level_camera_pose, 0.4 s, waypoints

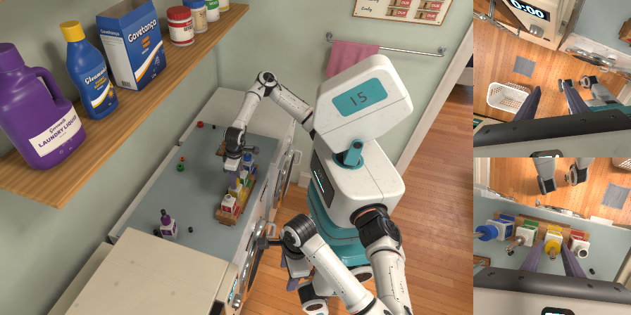R -20 974 824, 0 100 0, -27 0 -96, 46. L 141 882 375, 0 100 0, -14 0 99, 60. Base. Camera 1121, -1 71 71, 100 1 0
R495743456500600500473500404046 L535721344500600500486500599060 B500500500

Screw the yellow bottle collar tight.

R495744456500600500561500421046
